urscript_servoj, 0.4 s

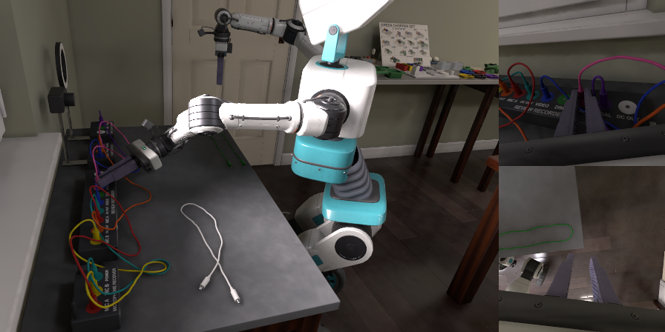R joints 117 43 -109 73 -72 97 9, 539 -317 922, 0 -1 -100, 32 -95 1, 30. L joints 93 31 -126 86 -148 92 127, 635 398 784, 55 76 -34, 81 -58 -1, 11. Torso joints 213. Base. Camera 22 1183 1370, 20 -86 -47, -96 -27 9
servoj([2.0448, 0.7434, -1.8960, 1.2688, -1.2534, 1.6853, 0.1605]) # right
rq_move(196) # right
servoj([1.6258, 0.5344, -2.2017, 1.4930, -2.5813, 1.5988, 2.2166]) # left
rq_move(234) # left
set_torso([0.213])
set_base([0.000, 0.000, 0.0000])

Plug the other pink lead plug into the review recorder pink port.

servoj([2.0434, 0.7416, -1.8962, 1.2665, -1.2535, 1.6848, 0.1597]) # right
servoj([1.6201, 0.5332, -2.1974, 1.4859, -2.5803, 1.5901, 2.2143]) # left
rq_move(254) # left
